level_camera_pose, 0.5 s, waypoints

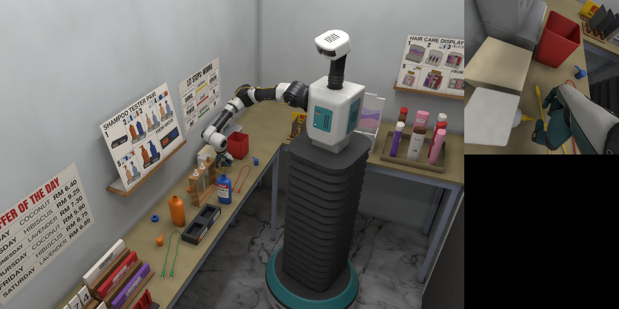R -116 1217 1648, -34 93 -12, 64 32 69, 13, tips 17 27 106, 17 67 107, 6 43 74, -10 40 66, -22 39 59. Base. Camera 1264, -2 57 82, 100 4 0
R471804662466593488564532569013t500500500i500500500m500500500r500500500l500500500 B500500500

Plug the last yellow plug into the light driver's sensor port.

R481804667486598515597510523013t501499501m500500499
